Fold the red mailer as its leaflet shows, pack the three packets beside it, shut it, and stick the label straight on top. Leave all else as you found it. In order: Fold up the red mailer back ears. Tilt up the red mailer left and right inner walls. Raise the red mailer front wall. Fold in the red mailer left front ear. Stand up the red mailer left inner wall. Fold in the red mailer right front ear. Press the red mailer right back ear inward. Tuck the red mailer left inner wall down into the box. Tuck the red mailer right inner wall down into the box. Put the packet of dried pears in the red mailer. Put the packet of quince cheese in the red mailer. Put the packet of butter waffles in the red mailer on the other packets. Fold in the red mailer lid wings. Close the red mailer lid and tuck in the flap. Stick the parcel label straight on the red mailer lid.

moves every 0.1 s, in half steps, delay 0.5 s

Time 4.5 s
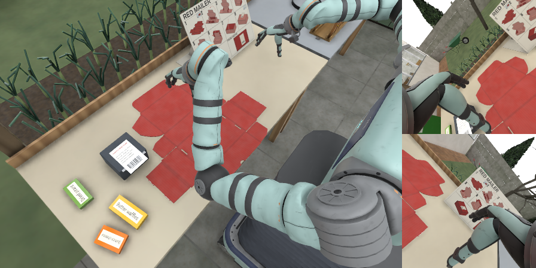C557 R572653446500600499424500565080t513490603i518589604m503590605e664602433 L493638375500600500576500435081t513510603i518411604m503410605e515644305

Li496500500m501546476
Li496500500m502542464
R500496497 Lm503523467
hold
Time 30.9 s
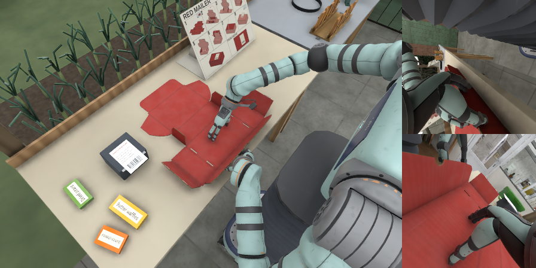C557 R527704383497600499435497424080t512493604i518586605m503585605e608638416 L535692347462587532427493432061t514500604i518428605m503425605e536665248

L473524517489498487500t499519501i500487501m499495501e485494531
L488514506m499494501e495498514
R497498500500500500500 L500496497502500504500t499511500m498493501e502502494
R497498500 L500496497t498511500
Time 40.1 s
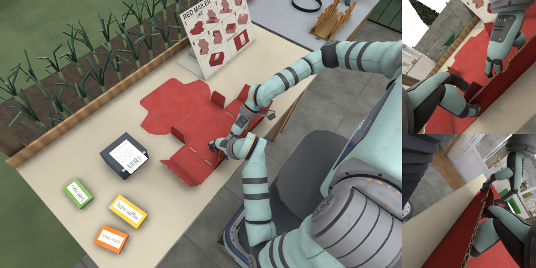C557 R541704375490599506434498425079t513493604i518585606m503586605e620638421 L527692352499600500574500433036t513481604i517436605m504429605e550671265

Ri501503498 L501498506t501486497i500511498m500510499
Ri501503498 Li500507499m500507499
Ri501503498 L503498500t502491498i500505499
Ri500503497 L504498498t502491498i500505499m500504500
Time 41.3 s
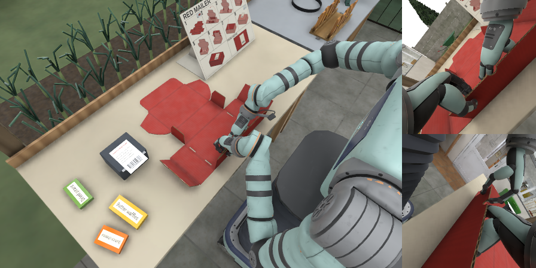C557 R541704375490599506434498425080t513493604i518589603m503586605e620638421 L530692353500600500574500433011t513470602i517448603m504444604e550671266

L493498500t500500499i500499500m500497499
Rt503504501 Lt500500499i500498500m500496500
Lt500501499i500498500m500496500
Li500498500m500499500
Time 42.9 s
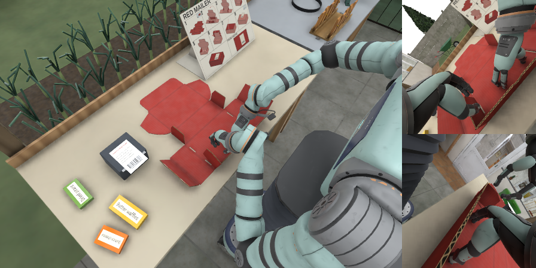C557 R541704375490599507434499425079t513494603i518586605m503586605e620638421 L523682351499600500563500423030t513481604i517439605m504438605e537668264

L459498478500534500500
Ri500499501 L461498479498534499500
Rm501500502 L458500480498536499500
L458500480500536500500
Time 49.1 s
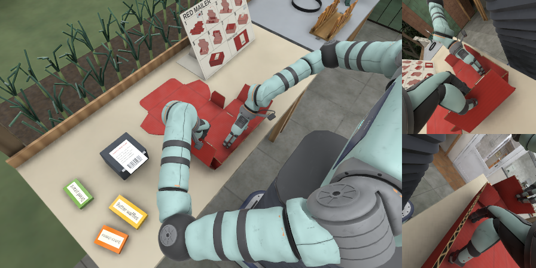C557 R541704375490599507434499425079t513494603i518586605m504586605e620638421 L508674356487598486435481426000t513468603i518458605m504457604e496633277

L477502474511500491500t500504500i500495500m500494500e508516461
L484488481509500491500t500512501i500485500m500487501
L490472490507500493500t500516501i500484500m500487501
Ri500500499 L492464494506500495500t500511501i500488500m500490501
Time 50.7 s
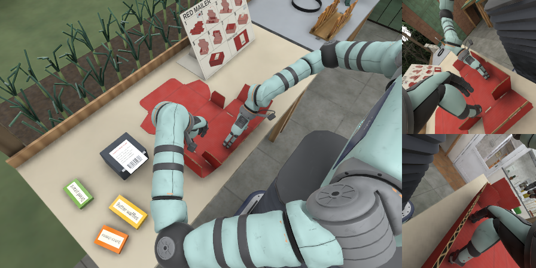C557 R541704375491599507434499425079t513494603i518586605m503586605e620638421 L504667352496600496434494425030t513482604i518439606m504440605e495632267

hold
Rt503503501
hold
Ri499499501
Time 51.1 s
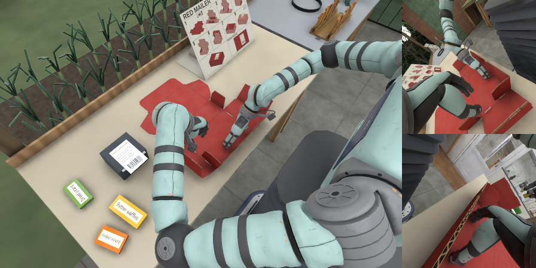C557 R541704375490599507434499424080t513494603i518587604m504586605e620638421 L504667352496600496434494425030t513482604i518439606m504440605e495632266

R500510500 L502498501t500504500i500496500m500496500
R498494503 L507498507501500498500t500510500i500491500m500490500
R497472508501504496500t500510503i500496500m500496501 L512496514502500497500t500515500i500486500m500485500
R502446518498514496500t498508502i500490500m500490500 L516496516t500518500i500483500m500483500
R510430527494524495500t497505500m500490499 L518496516503500500500t500518500i500482499m500482500
R515426530492530494500t499509500i500498501m500501500 L521496515504500498500t500514499i500489499m500486500
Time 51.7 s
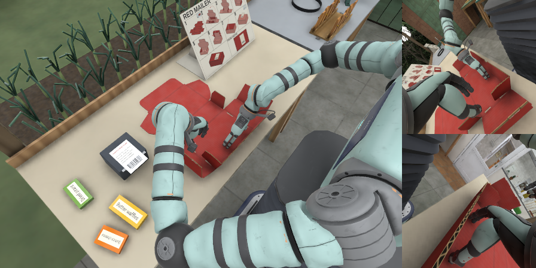C557 R541704375491599507434499424079t513494603i518586605m504586605e620638421 L504667351496600496434494425030t513482604i518439606m504440605e495632267

R519430528493532493500t499497500i500503500m500501500 L523498519504500498500i500493499
R522444521493534493500t500501500i500498500m500498500 L525502527504500498500
R523460512495534494500t500510499i500490499m500492499 L527510534503500500500
R529474501497534493500t501525497i500482499m500489499 L532520541503500502500
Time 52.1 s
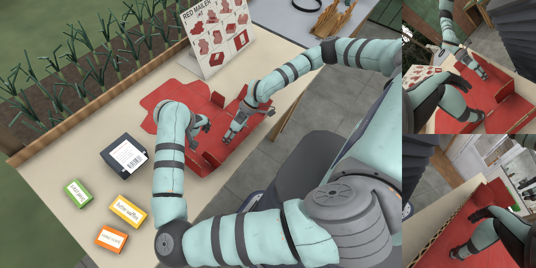C557 R541697378494600506429500430064t514502605i517578606m504580606e622633426 L506667355498600497434496425064t513499605i518422606m504422606e496633269

R532484493497534493500t500496500i500502500m500501500 L536526546505500503500
R534492487499534494500t500488500i500508500m500504500 L538530547505500503500e528532543
R534496483499534494500 L536532546505500503500
R533498482499534494500 L536536543504500505500
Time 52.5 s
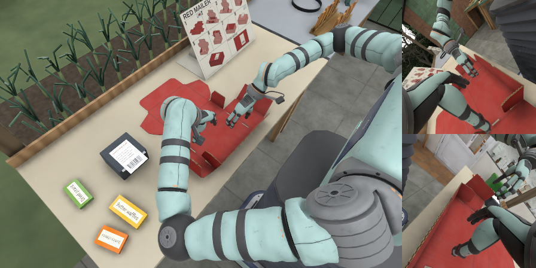C557 R545683383499600501414500450060t513504605i517576606m504578606e629627430 L512667360499600500434499425081t513509604i518412605m504412606e497635274

R534500480500536493500 L532542538504500505500
R534498480500536493500 L525550530505500503500
R533498482499534494500 L521558522505500503500
R534498483499534494500 L518560516505500503500
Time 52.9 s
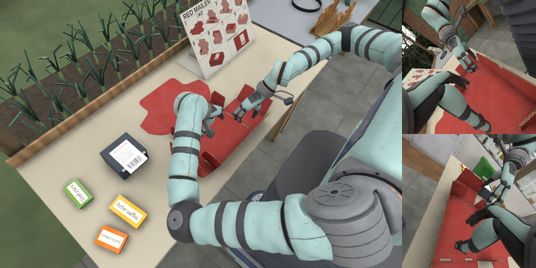C557 R553680382504600499403504477058t513505605i517575606m504576605e634629429 L520675372497600503434500425081t513509604i518412605m504411606e503641283

R536498481500534493500 L515560510
R534498480500534493500 L511556508502500504500
R533498482500536493500 L508550506
R534498483500536493500 L503540502
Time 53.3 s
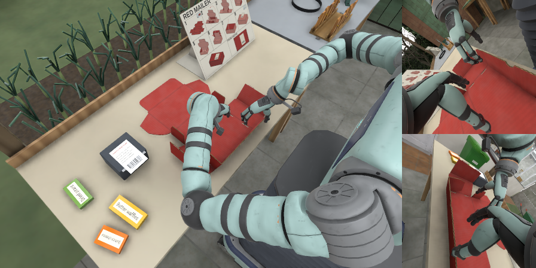C557 R560680378508600497400508501061t513503605i517576606m504577605e637634427 L525685379494600505433500425081t513509604i518412605m504411606e510647289

R534500483501534496500 L501530498
R535504488501534496500 L500528497
R539510501501534496500 L501524498
R544528524501530496500
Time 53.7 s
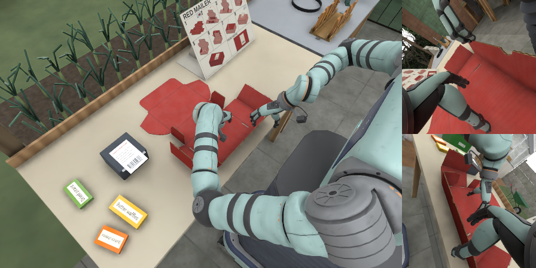C557 R567680374512599494405513527061t513503605i517576606m504577605e637640423 L528699382492599506433500425081t513509604i518412605m504411606e515652291

R545542547500524497500e565480512 L500518497
R541540556500516500500e564464521
R532528548500508500500
R516514526500504500500
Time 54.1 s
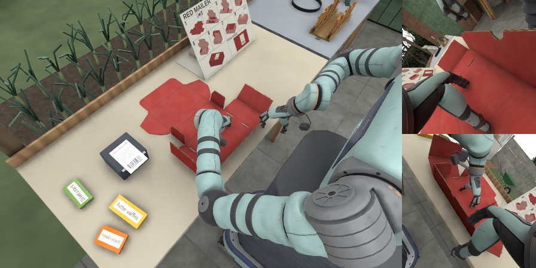C557 R576682372513599490418516554061t513503605i517576606m504577605e641647417 L528705383493599509433502425081t513510603i518412605m503412604e518653292

hold
Lm501499502
Lt502498501i500499500
Lm501498503
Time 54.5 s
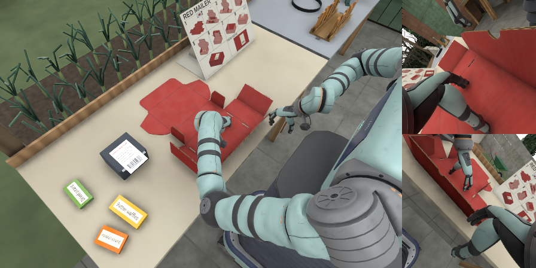C557 R585689381513599489425517564061t513503605i517576606m504577605e654641421 L528705383493599509434502425081t512510603i518412605m503412604e518654291

hold
R498498503
R496500502
Lt502499500m501498501
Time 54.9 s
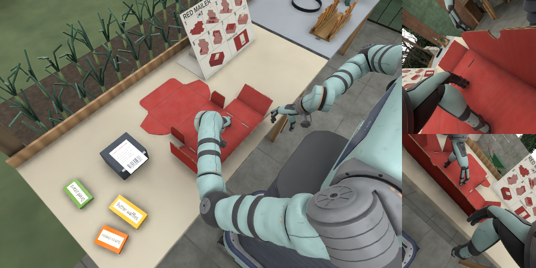C557 R586691383512599489426517565061t513503605i517576606m504577605e655640421 L528705383493599509434502425081t512510603i518412605m503412604e518654291

R499498502
hold
hold
R490498510
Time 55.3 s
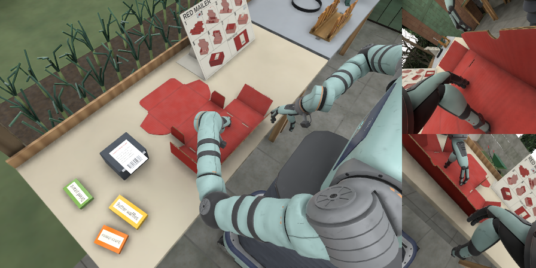C557 R586691383512599489426517565061t513503605i517576606m504577605e655640421 L528704382493599510434503425081t512509604i518412605m503412606e518654291

R476498520
R467498528
R461498534
R465500532502500501500 Lt503498500
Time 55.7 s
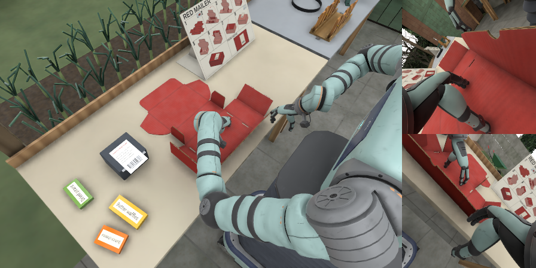C557 R585691383512599489426517565061t513503605i517576606m504577605e655640421 L528704383493599510434503425081t512510603i518412605m503412606e518654291

R474500526505500503500 Lt503497500
R478500521505500506500 Lm501498500
R477500518505500506500 Lt504496501
R477502515505500506500
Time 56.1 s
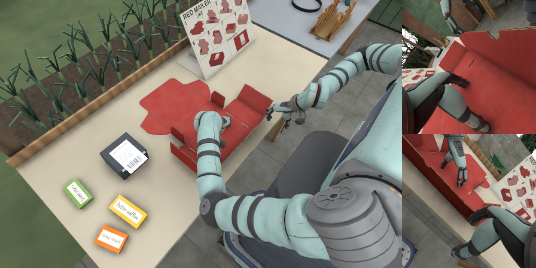C557 R580691388513599489426517565061t513503605i517576606m504576605e651639423 L528704382493599510434503425081t512510603i518412605m503412606e518654291

R475502511505500506500 Lt503495501
R474500506505500506500i501502499e484504498 Lt503495501
R472500502507500507500e481506496 Lm500498502
R472500497507500507500e480512493
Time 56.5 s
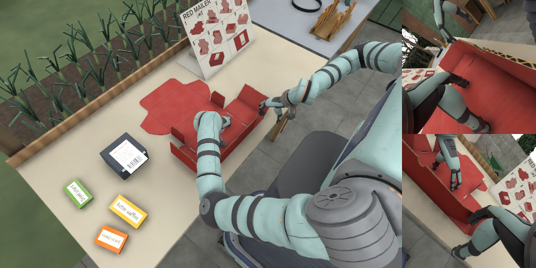C557 R573691393509599492426512566060t513503605i517575606m504576605e649639423 L528705382493599509433502425081t513510603i518412605m504411605e517654291

R473502493505500506500i501503500 Lm500499502
R475502490504500505500
R475500487502500504500i500502500
R476498485
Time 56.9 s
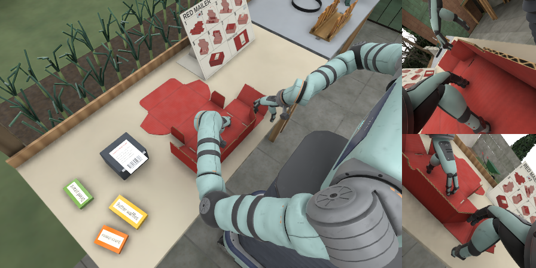C557 R568692395505600496425506566060t513503605i517575605m504576605e645640422 L528705382492599509433502425081t513510603i518412605m504411604e518653292

R478498482t500501500i500500499m500499500
R481500479t500503500i500498500
R482498477t500510500i500493501m500496500
R484498478t500516500i500489501m500494500
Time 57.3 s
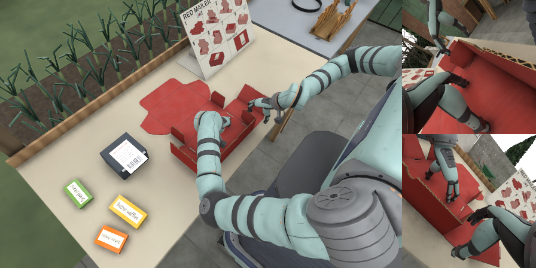C557 R562692392500600500425500566061t513502605i518577605m504576605e641644420 L528704382493599509433502425081t513509603i518412605m503411605e518653291

R486498482t501520498i500487499m500492499 Lm500500502
R487500483t501513498i500491499
R489500485t501511498i500493499m500496500e483506493
R490498486
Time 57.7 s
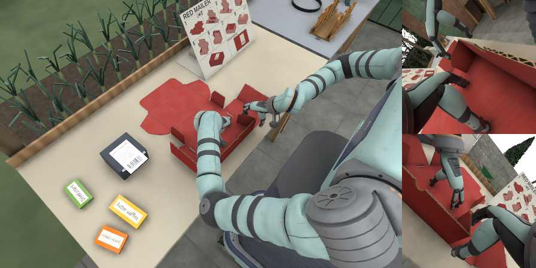C557 R558692388500600500425500566059t513504605i517575605m504576605e635648416 L528704382493599509433502425081t513509603i518412605m503411605e518653291

R492498487t502515496i500488498m500490499
R494498488t502514496i500489497m500489498
R495498489t502513497i500490498m500490499
R497498490t503510497i500492498m500493499 Lm501500501
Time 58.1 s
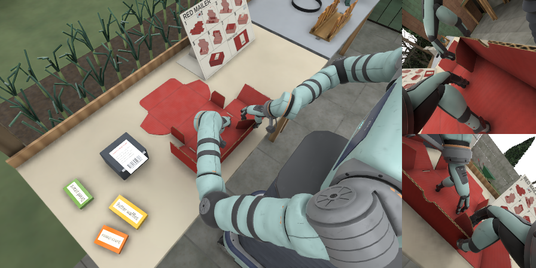C557 R555692384500600500425500566032t512520604i517563605m504568604e632650414 L528704382493599509433502425081t513509603i518412605m503411605e517653291

R497498493t503510497m500495500
R495498497t503510497i500494499m500495500
R492498497i500493499m500496500
R495498497t504511496i500492498m500496499
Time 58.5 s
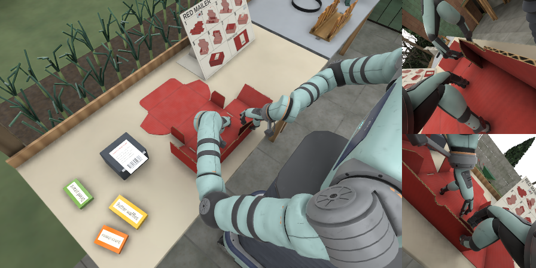C557 R553692381500600500425500566013t512530602i517553603m504558603e630652412 L528704382493599509433502426081t513509603i518412605m503411605e518653291

R497500493t505513496i500492498m500497500
R499500492i500491497m500497499
Ri500490497 Lt502496501
Rt506513495m500495499
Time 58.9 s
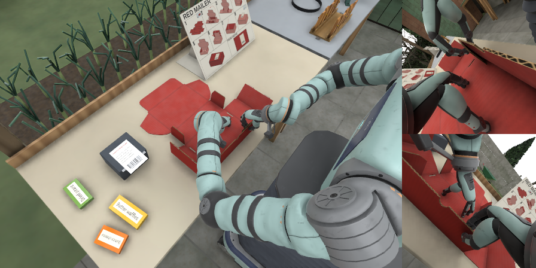C557 R553692380500600500425500566006t511532602i517551603m504551603e629652411 L528704383493599509433502425081t513510603i518412605m504411605e517653291

Rt506514495i500489497
hold
Lm500499501
hold
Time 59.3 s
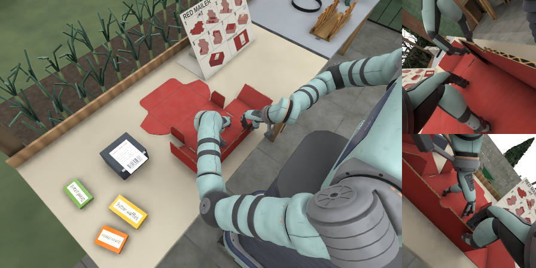C557 R553692379500600501425500566005t511533602i517550604m504550603e629653410 L528704383493599509433502425081t513510603i518412605m504412605e517653291

hold
Rt507516494m500496498 Li500498499
Rt506513495i500492497m500497498 Lt501496500
R496502499t502505499i500497499m500499500
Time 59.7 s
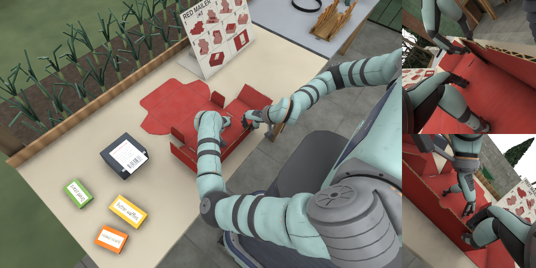C557 R553692379500600501425500566004t511532603i517549605m504548604e629653410 L528704383493599509433502425081t513510603i518412605m503412605e518653291

R493502503t500499500i500501500m500501500
Rt500499500m500501500 Li501497499m501499502
Rt500499500i500502500m500502500 Lm501499502
R499500502t501498500i500502500m500503500 Li501497499
R500496503t501495500i500506500m500506500
R501482506t502489500i501510500m500509501 Li500499500
R500464507t503489500i501511500e495492506 Li500501500
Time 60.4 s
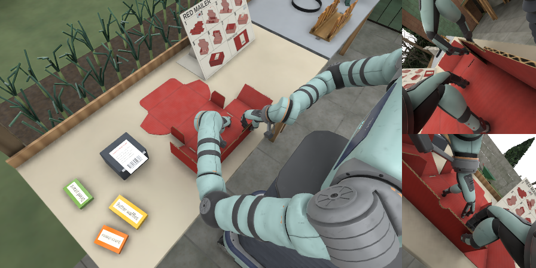C557 R553692379500600500425500566008t510530603i517551605m503549604e629653411 L528705382493599509434502425081t513509602i518413605m503411605e518653291

R500456507t503490500i501509500m500505501e493492507 Lm501500502
R500456507500498500500i501504500e494492508
R500468520500486500500i500501500m500504500 Lm501501502
R500482534497472500500t500500501i500498500
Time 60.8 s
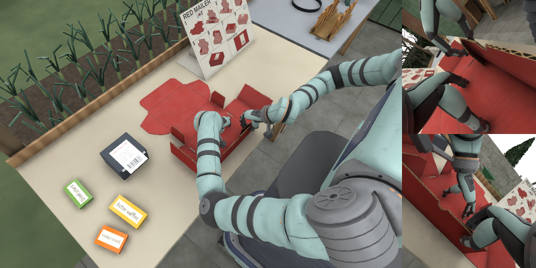C557 R552691379500600500425500566020t511523604i517557605m503555604e629652411 L528704382493599509434502425081t513509602i518410604m503410605e517653291

R501488540497466500500 Lt501497501
R501486540497464500500t499502500
R501486540497464500500 Lm500501501
R501488540497464500500
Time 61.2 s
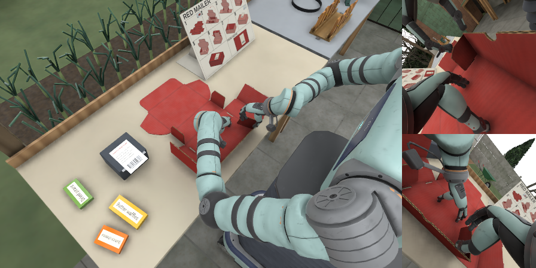C557 R552682382500600500422500563036t514514604i518565605m503561605e628649414 L528704382493599509434502425081t513508602i518412604m503410606e518653291

R496490539497464500500
R493492537497466500500t500501500i500498500m500498500
R490492535497466500500t500504500m500499500
R486494534497464500500t500501500i500499500
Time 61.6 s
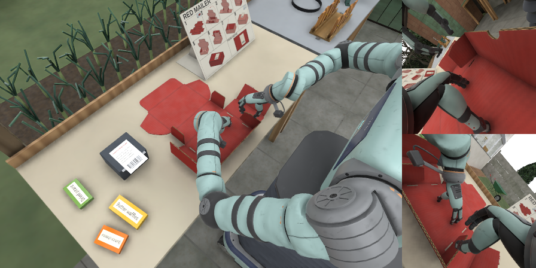C557 R552679391500600498407500536035t513515604i518563605m503563605e635636425 L528704382493599509434502425081t513509602i518412604m503411606e518653291

R479496532499464502500t500505500i500497500m500499500e491458516
R475498529499464502500t500499500i500500501e481464513
R470502528498464499500i500501500
R467502528498464499500i500501500
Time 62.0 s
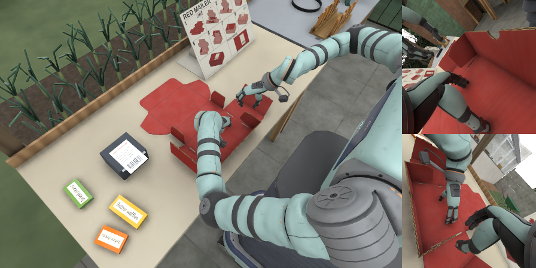C557 R551678398500600497401501513033t513517604i518562605m503562605e640626431 L528704382493599509433502425081t513509602i518412604m503411605e518653291

R466502527498466499500 Lm501501501
R466502527500466500500
R467502526500464500500
R467502526498464499500
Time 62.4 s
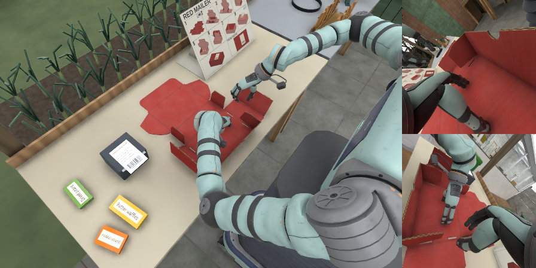C557 R546678404501600496401500486031t513518604i518561606m503561605e636618434 L528704382493599509433502425081t513509602i518412604m503411605e517653291

R467502526498464499500
R467502526500464500500
R468504524500464500500
R468508524499466502500
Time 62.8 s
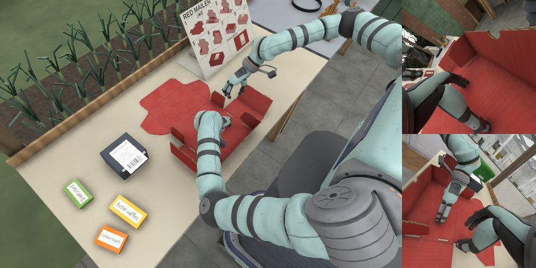C557 R538678410503600496408501460032t513517604i518561605m503561605e627617433 L528704383493599509434502425081t513509602i518412604m504411605e517653291

R474526519499472502500
R482546514500480500500 Lt500496500
R491556509
R498558503 Lm500501502
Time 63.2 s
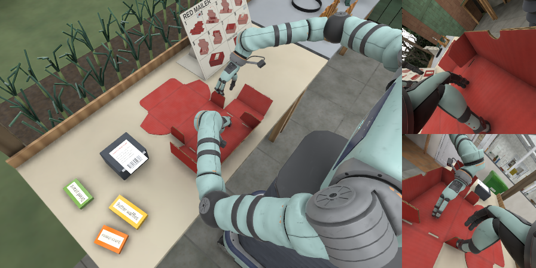C557 R531679416505600495423501436032t513517604i518561605m503561605e615620429 L528704383493599509434502425081t513509602i518412604m504411605e517653291

R500538503 Li499500500
Lt500496501
R502500501
hold
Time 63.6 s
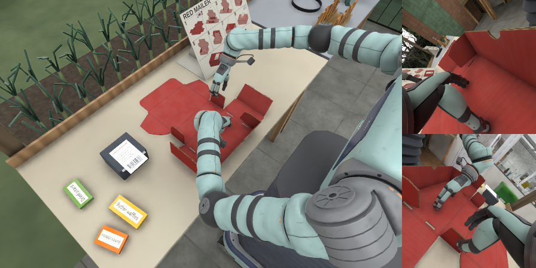C557 R527688419505600495434499425032t513517604i518561605m503561605e605625422 L528705382493599509434502425081t513509602i518412604m504411605e517653291

hold
hold
Lm501502502
hold
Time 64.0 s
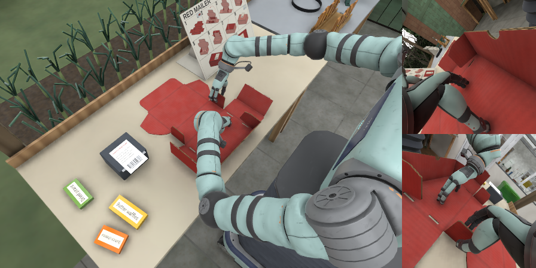C557 R527693419505600495434500425032t513517604i518561605m503561605e603628420 L528704382493599509433502425081t513509602i517411604m503411605e517653291

hold
hold
hold
Lm501502503
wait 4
Lm500502501
Rt500505500i500495500m500496500
hold
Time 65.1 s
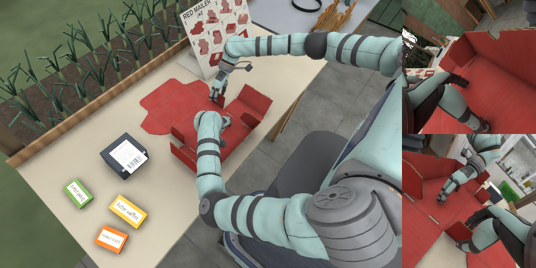C557 R527693419505600496434500425032t513517604i518561605m503561605e604628420 L528704382493599510434503425081t513509602i517411604m504411606e517654291

Ri500495500m500496500 Lt500496500
Rt500504500i500495500m500496500
Ri500495500m500496500
Rt500503500i500495500m500496500
Rt500503500i500495500m500496500
Rt500504500i500495500m500496500
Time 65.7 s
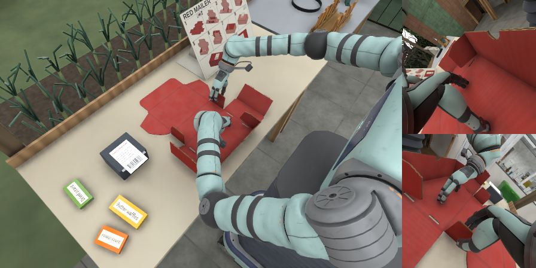C557 R527693419505600495434500425024t513521604i518557605m503558605e604628420 L528704382493599509434502425081t513509602i517411604m503411605e517653291

Rt500504500i500495500m500496500
Rt500504500i500494500m500495500 Lm501502501
Rt500504500i500494500m500495500
Rt500504500m500495500
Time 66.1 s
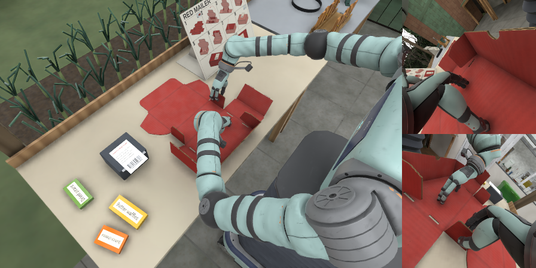C557 R527693419505600496434500425016t513524604i518552605m503553605e604628420 L528704382493599509433502425081t513508602i517411604m503411605e517653291

Rt500504500m500495500
Ri500496499m500499500
Rt501512496i499489496m500498498
Rt502521490i498484492m500495496
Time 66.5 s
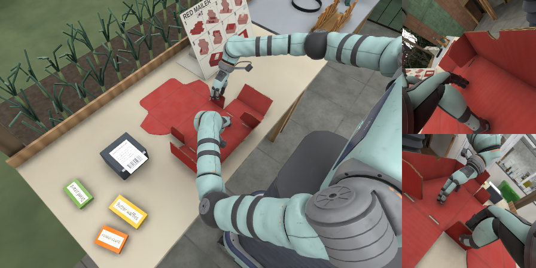C557 R527693419505600495434500425006t513528604i518546606m503548605e604628420 L528704382493599509434502425081t513508602i517411604m503411605e517653291

R502498501502500501500t503525487i498482491m501493496
R505496496505500503500m501494497
R509494494505500506500t503525488i497481490m501493497
R514490491507500510500i498480490m500493497 Lm500503502
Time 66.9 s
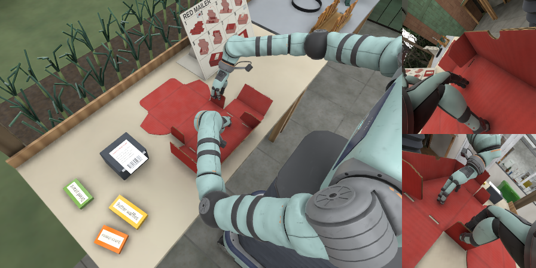C557 R527693419505600495434500425000t513531605i518542606m503544605e604628420 L528704382493599509434502425081t513508602i517411604m503411605e517653291

R518490486512500514500e547494524
R521492481514500518500e553492526
R525492479516498519500e555496522
R529494477518498520500 Lm500503503
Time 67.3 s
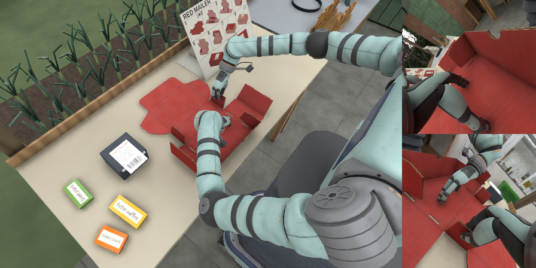C557 R528693418501600499433500425000t513532604i518542605m505543604e607628422 L528704383493599509434502425081t513508602i517411604m504411605e517653291

R530498475518500520500
R529502474518500520500
R529508474518498520500 Lm498503502
R529512474518498520500 Lm498504502
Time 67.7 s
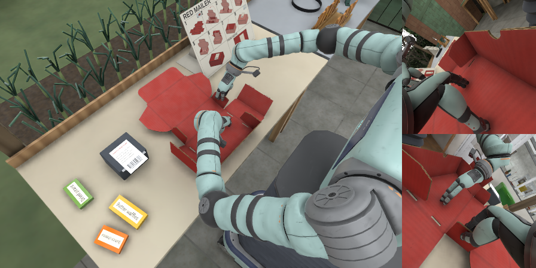C557 R532691415487599512434500425000t512532604i518541605m504542604e618627428 L528704383493599509433502425081t513508602i517411604m504411605e517654291

R527516475518500520500
R525520479516500519500 L498520499m498504502
R524522480514500518500t505526487i498482490m500496498
R519522484514500515500 Lm498504502
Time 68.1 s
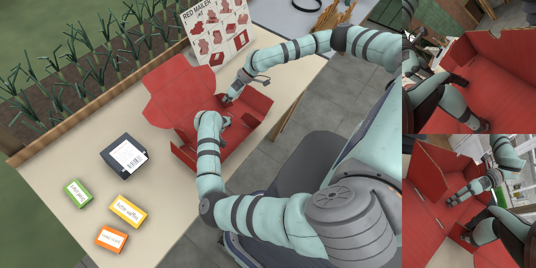C557 R536692411474593524434500425000t512532604i518541605m504542603e630628429 L528704382493599509433502426081t513508602i517411604m505411606e517654291

R514520488509500511500
R511518491504500505500 Lm498504501
R509516494 Lm498505501
R504510498
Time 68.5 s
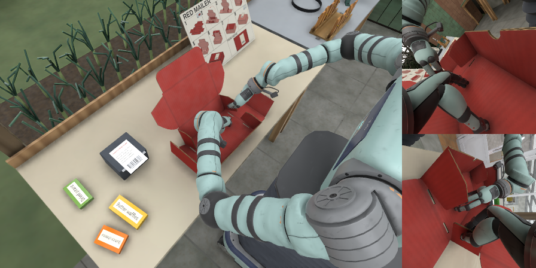C557 R541694407459584536434500425000t512532604i518541605m504542603e640636426 L529704382493599509433502426081t513507602i517411604m504411606e517654291

Lm498505502
hold
Rt507525488i498481490m500495499
Lt501497500
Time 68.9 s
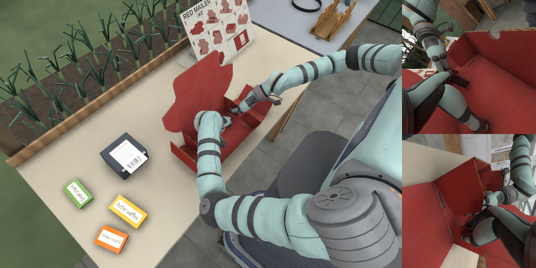C557 R543697405454579540434500425000t512532604i517542605m504542603e644641422 L529704382493599509433502426081t512508602i517411604m504411605e517654291

Lm497505502
Lt501498501
hold
Lt502497501
hold
